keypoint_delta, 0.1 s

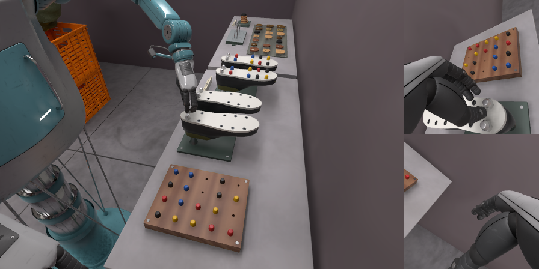R -199 346 96, 0 100 0, 94 0 -34, 96, tips 15 -12 123, 21 106 124, 4 106 125. L -54 433 604, 0 100 0, -38 0 93, 21, tips 15 -29 125, 24 -65 126, 6 -65 125. Base. Camera 586, -1 68 73, 100 1 0

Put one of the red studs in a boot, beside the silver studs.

L486512447497499499503499502t500500500i500500500m500500500 B500500500
